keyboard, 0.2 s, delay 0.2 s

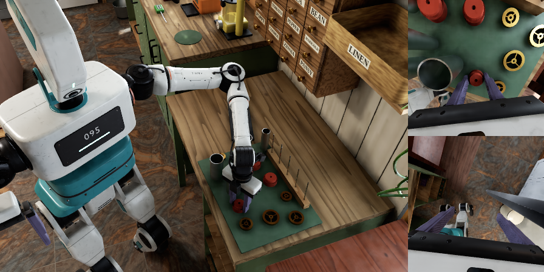R -426 732 354, 0 100 1, -84 0 -54, 128. L 103 1098 712, 0 100 0, 75 0 -66, 46. Base. Camera 1128, -1 72 69, 100 2 0

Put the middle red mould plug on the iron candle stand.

L> r24 x9
